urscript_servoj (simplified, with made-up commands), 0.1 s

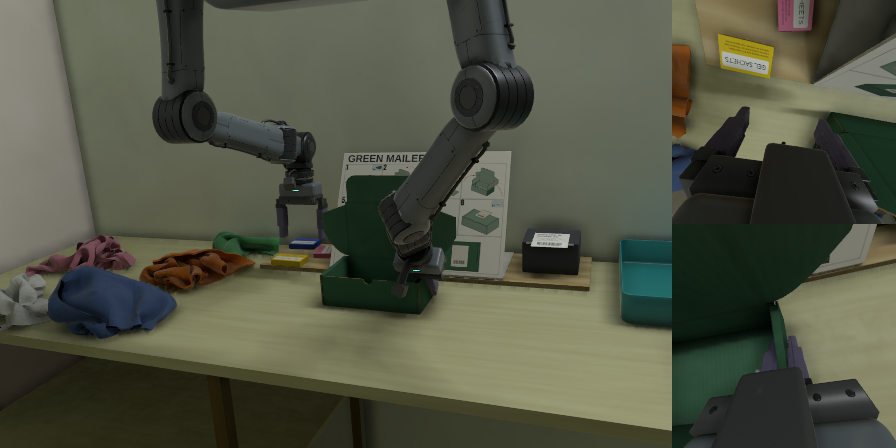R joints -18 18 -57 73 39 -19 34, 231 -137 28, 62 1 -78, 1 -100 0, 13. L joints -16 1 -10 93 6 -82 4, 300 194 113, -8 0 -100, 2 -100 0, 94. Torso joints 724. Base. Camera -991 -504 525, 87 41 -26, 41 -91 -8
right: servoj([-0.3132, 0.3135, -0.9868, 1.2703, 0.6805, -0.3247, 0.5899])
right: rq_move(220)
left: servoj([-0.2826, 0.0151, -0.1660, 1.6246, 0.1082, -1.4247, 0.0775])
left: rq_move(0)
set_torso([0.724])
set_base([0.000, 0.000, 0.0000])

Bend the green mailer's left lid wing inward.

right: servoj([-0.3071, 0.2952, -0.9915, 1.2240, 0.6961, -0.2787, 0.6009])
right: rq_move(246)
left: servoj([-0.2780, 0.0255, -0.2382, 1.6214, 0.1412, -1.4432, 0.1175])
set_base([0.000, 0.000, 0.0001])
